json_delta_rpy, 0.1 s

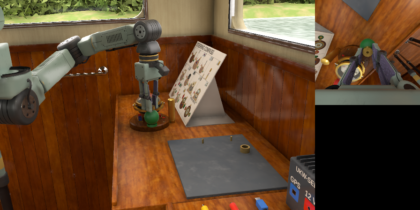R 650 32 939, 0 0 -100, -89 -46 0, 25. Base. Camera 437 -937 1266, 22 92 -32, 97 -25 -4

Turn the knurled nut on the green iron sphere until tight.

{"arm": {"rotation": {"roll": 0.1, "pitch": 0.0, "yaw": -7.7}, "grip": 0.13}}
